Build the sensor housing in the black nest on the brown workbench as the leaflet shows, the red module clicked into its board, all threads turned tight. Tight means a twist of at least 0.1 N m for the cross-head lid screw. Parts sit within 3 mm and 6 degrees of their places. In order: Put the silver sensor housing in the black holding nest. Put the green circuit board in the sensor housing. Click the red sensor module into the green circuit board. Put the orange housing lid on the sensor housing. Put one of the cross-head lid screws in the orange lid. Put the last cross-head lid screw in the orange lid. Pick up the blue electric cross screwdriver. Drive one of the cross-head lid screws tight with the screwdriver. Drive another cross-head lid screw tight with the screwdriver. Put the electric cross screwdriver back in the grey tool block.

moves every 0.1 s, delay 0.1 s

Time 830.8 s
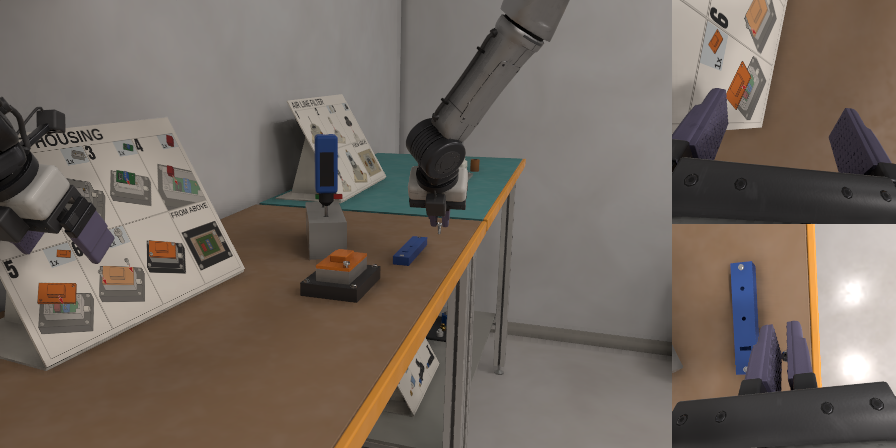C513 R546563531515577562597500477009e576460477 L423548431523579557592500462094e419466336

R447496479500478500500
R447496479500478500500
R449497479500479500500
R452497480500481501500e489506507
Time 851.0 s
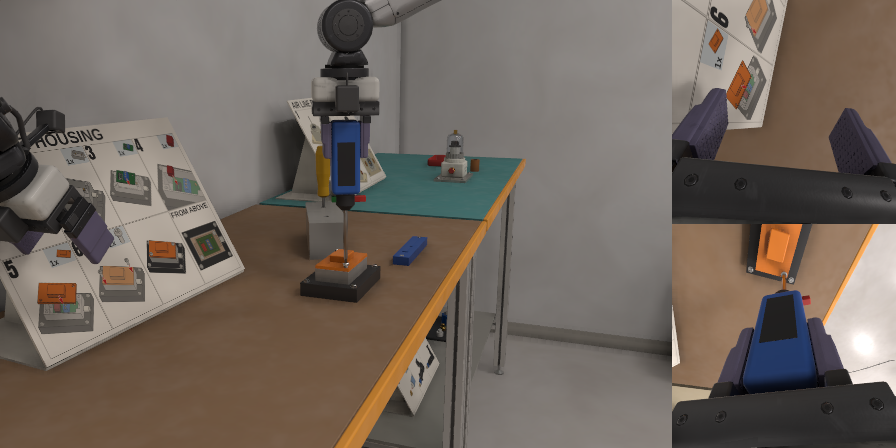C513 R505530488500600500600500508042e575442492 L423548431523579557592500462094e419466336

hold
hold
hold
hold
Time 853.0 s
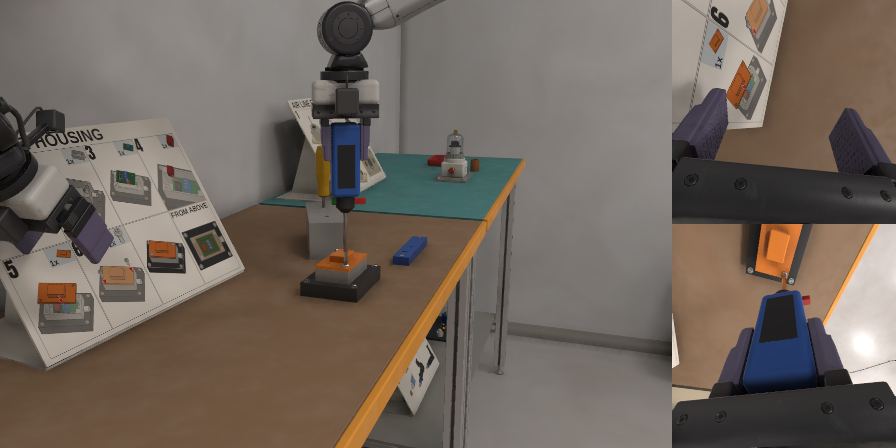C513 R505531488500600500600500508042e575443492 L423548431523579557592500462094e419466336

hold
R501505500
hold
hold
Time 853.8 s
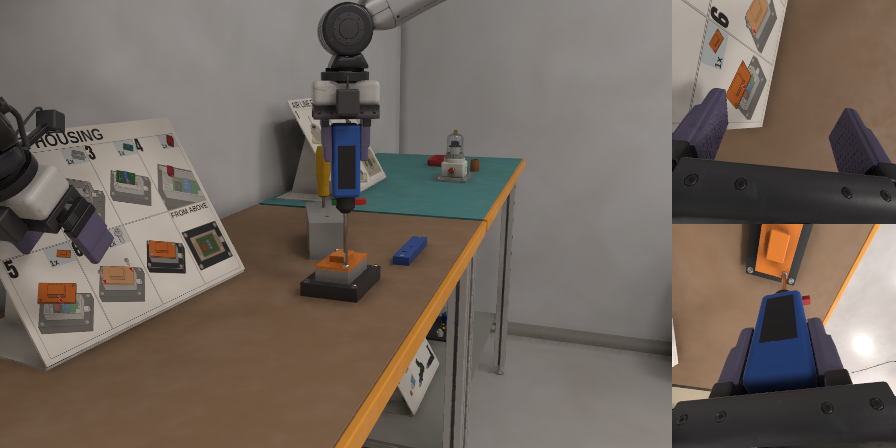C513 R505531488500600500600500508042e575443492 L423548431523579557592500462094e419466336

hold
hold
hold
hold
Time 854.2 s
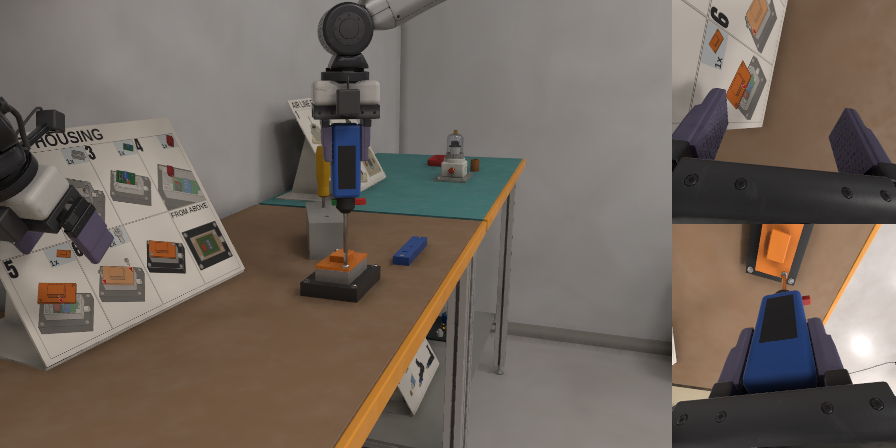C513 R505531487500600500600500510042e575443492 L423548431523579557592500462094e419466336

R500503500501499500500
R500501500501496500500
R500500500500496500500
R500499500500498500500
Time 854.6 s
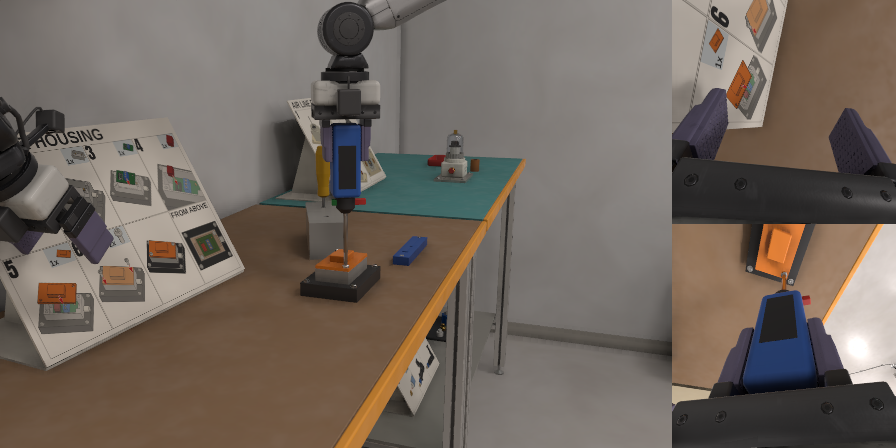C513 R505531487500600501599500513042e575442492 L423548431523579557592500462094e419466336

R500497500
R500493500
R500486501
R499479503
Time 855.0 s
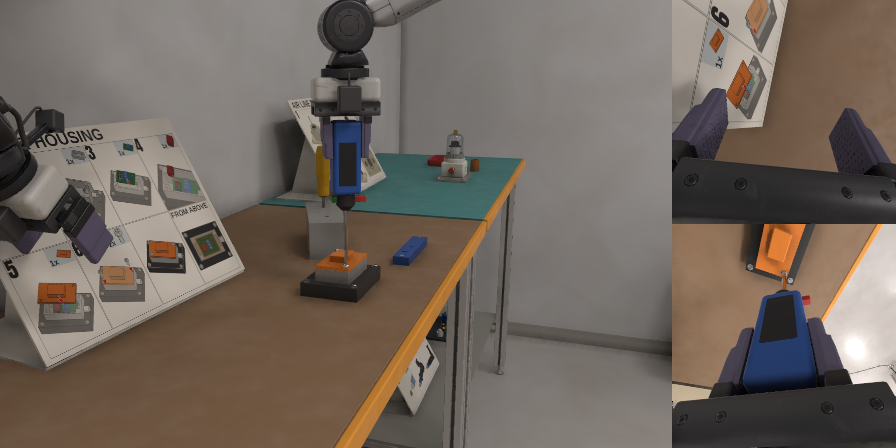C513 R505529487500600501599500514042e575442492 L423548431523579557592500462094e419466336

R498475513e503484505
R496474525500501500500e500482508
R495482540e495485511
R493493549500502500500e490488515
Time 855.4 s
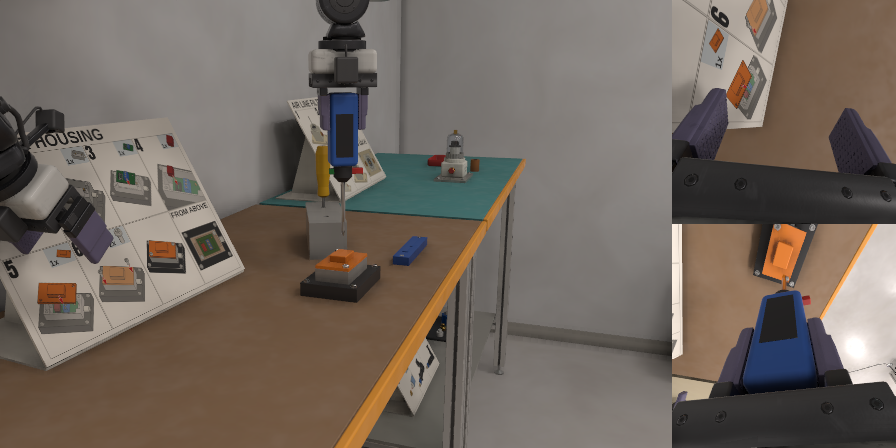C513 R504519495500600501599500513042e576436494 L423548431523579557592500462094e419466336

R492498553
R492498554501502500500
R493498554
R492499554500501500500
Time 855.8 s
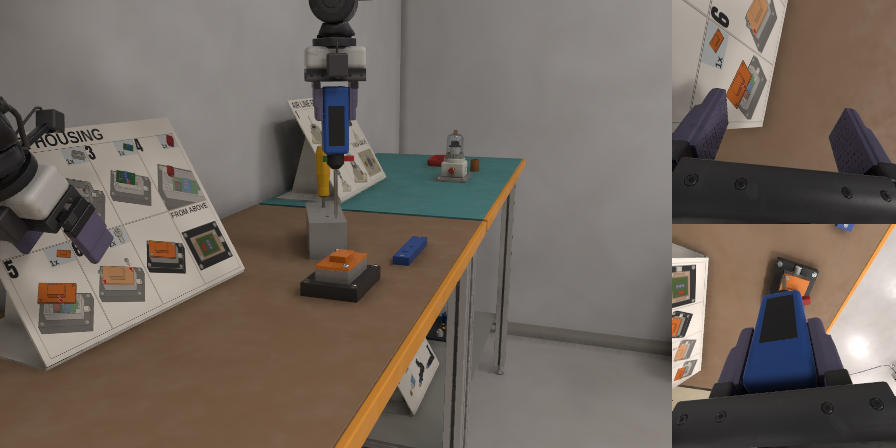C513 R500518521500600500599500511042e569432502 L423548431523579557592500462094e419466336

R493499552500502500500
R493499548
R494499543501501500500
R495501537501501500500
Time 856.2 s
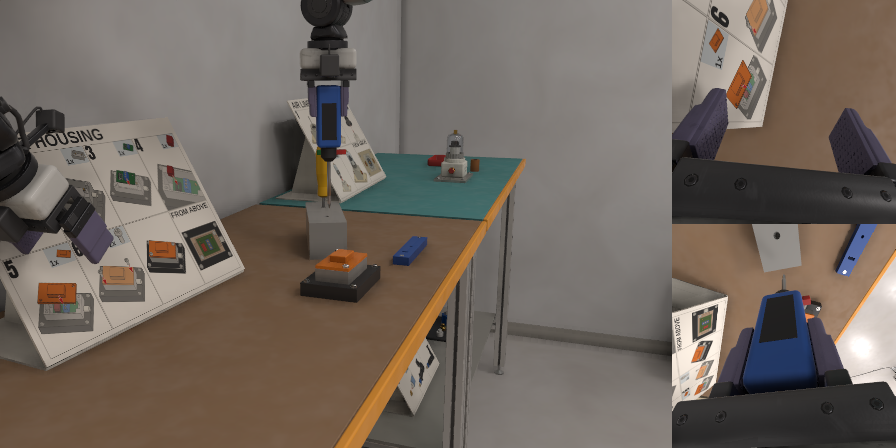C513 R498518539500600500600500509042e562432507 L423548431523579557592500462094e419466336

R497506527501501500500
R498511518
R499512509
R499510503e494503502
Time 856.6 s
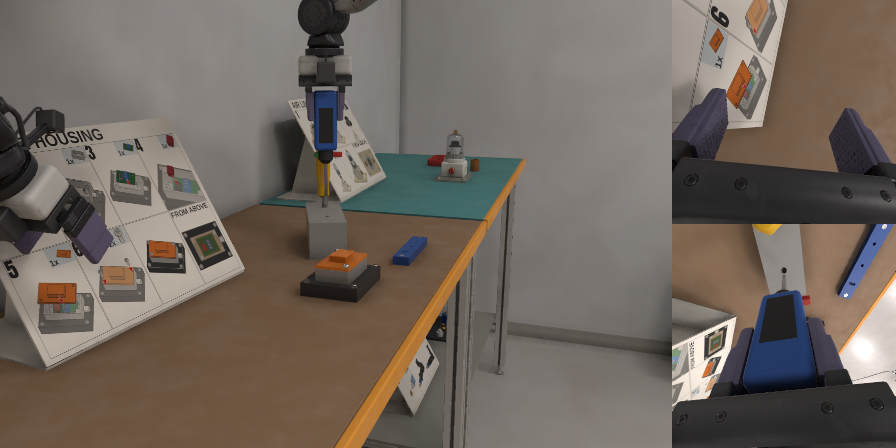C513 R496523550500600501600500508042e555435510 L423548431523579557592500462094e419466336

Re497500502
R500501500
hold
hold
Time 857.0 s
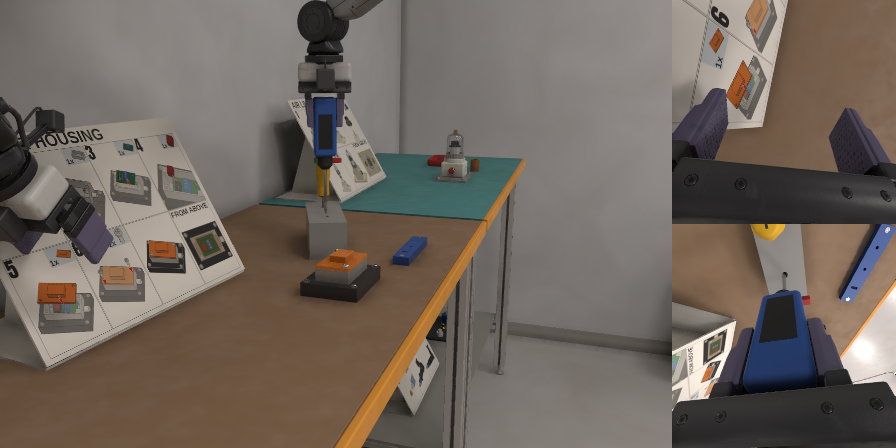C513 R496524550500600501600500508042e554435511 L423548431523579557592500462094e419467336

R501501500
R501503500
R500505500
R500507500
R500512500
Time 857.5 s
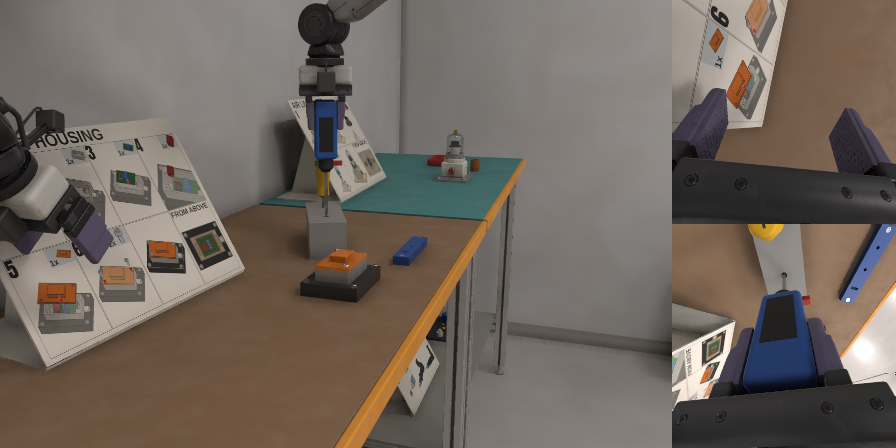C513 R497526550500600501600500508042e554436511 L423548431523579557592500462094e419466336

R501516501
R500519500
R500520500
R500519500
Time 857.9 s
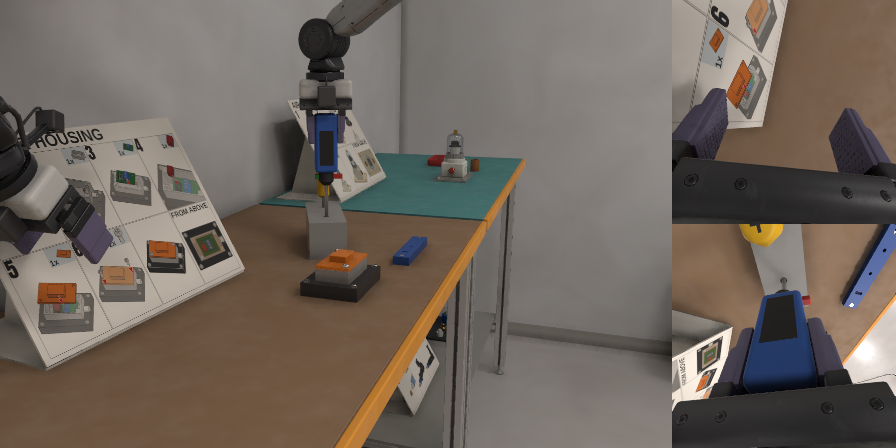C513 R497534550500600501600500508042e550442510 L423548431523579557592500462094e419466336

R500517500
R500512501
R500509501500501500520
hold
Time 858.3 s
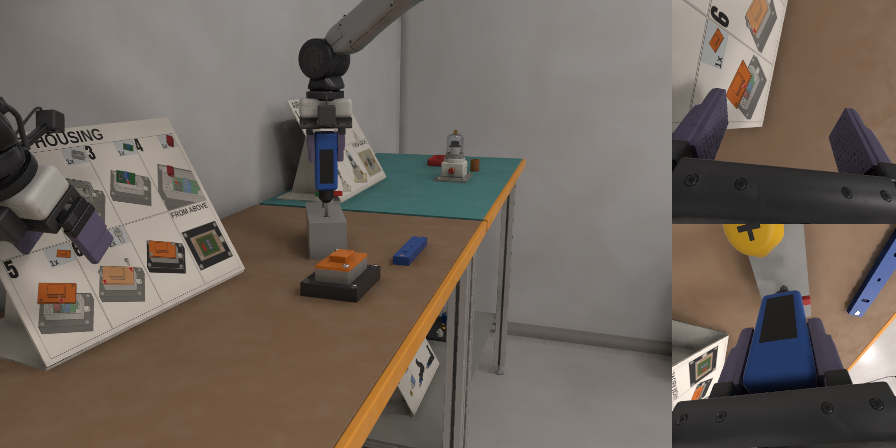C513 R497541550500600501600500508042e548445510 L423548431523579557592500462094e419466336

R500500500500500500500
R500500500
hold
hold
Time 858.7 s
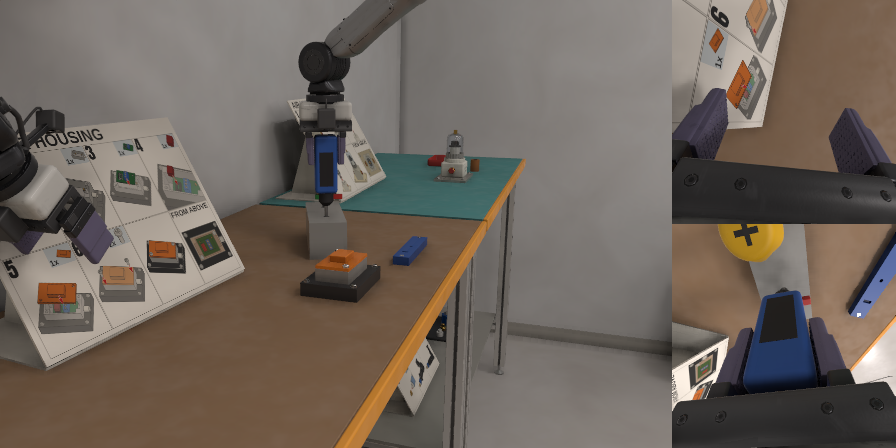C513 R497541550500600501600500507049e547446510 L423548431523579557592500462094e419466336

hold
hold
hold
hold
R500491500
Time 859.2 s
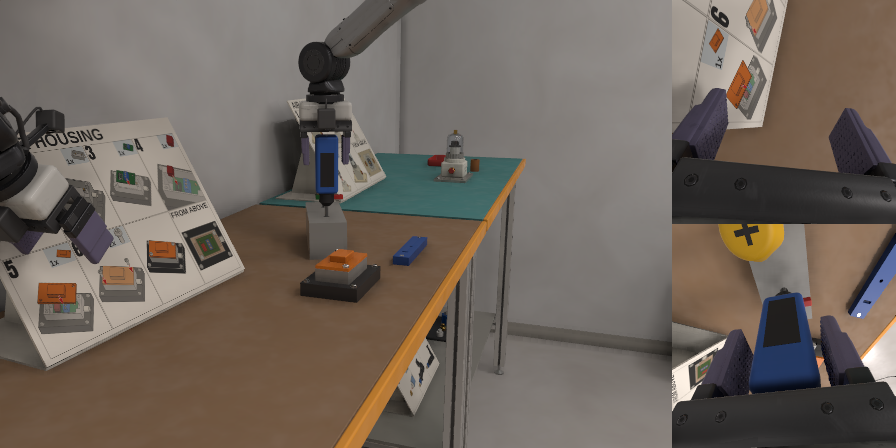C513 R497542550500600501600500507062e548446510 L423548431523579557592500462094e419466336

R500480500
R501468501e512479503
R501461499501500500500
R507462493506500500500
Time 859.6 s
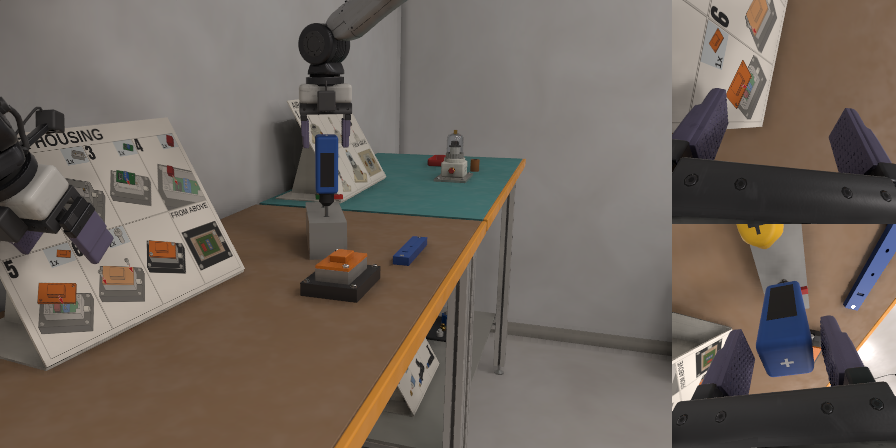C513 R497531550500600501600500507062e551441510 L423548431523579557592500462094e419466336

R513469486511500501500
R518482480515500502500
R520494478517500502500
R520500478517500501500
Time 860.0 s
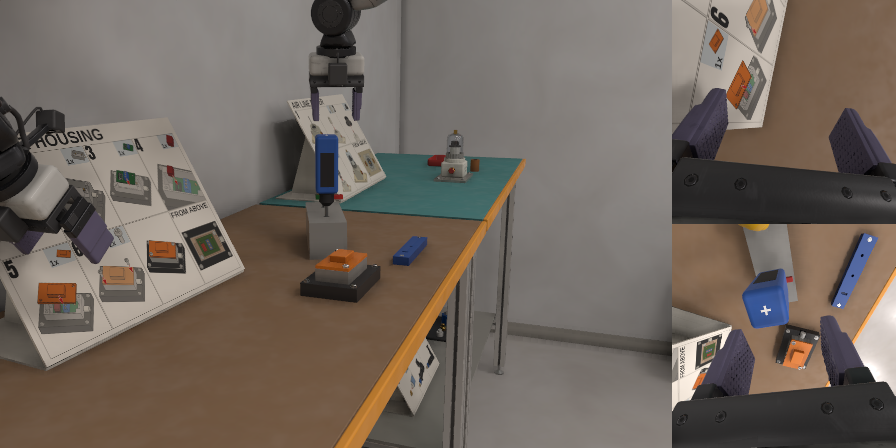C513 R503520544498598519600500507062e564432505 L423548431523579557592500462094e419466336

R518500480516500501500
R513499484513500502500
R510499489510500501500
R505499495
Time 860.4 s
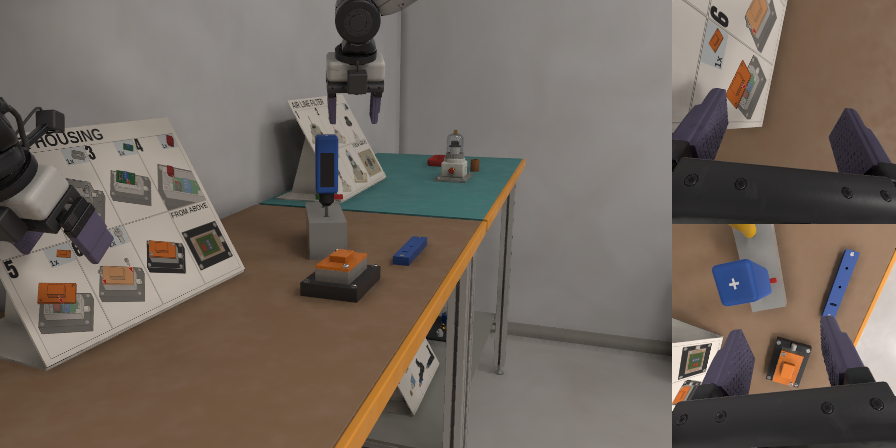C513 R509520536497592540600500507062e575433495 L423548431523579557592500462094e419466336

hold
R500500500
hold
hold
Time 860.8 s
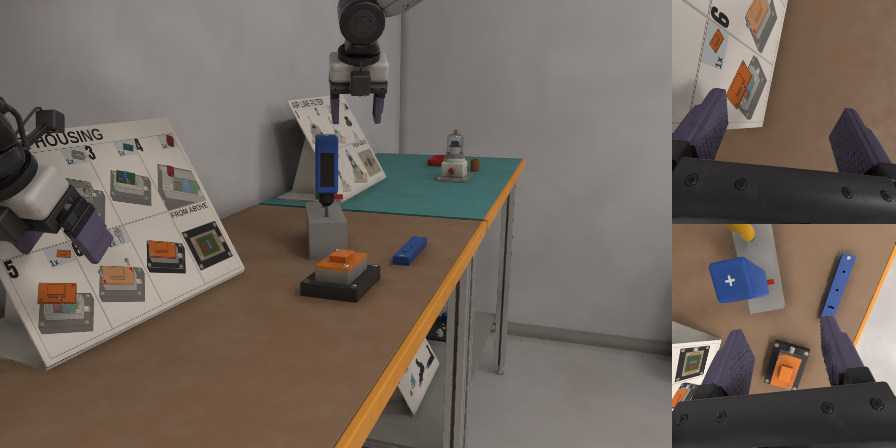C513 R510520535497590543600500507062e577434494 L423548431523579557592500462094e419466336

hold
hold
hold
hold
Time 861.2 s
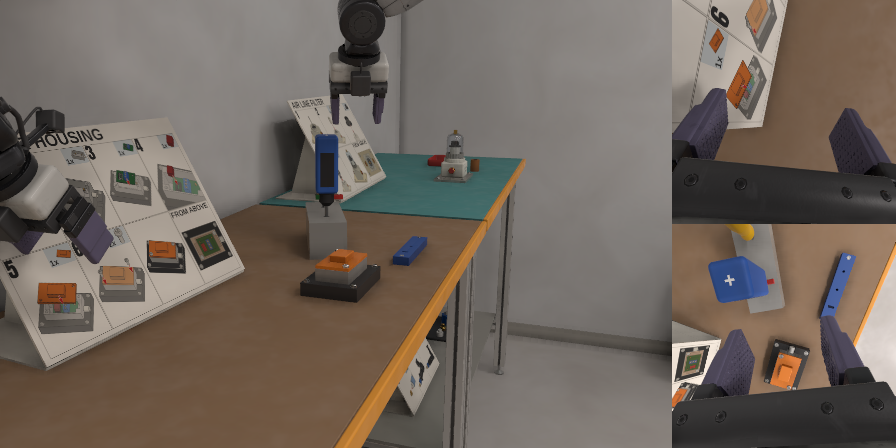C513 R510520535497591542600500507062e577434494 L423548431523579557592500462094e419466336

done
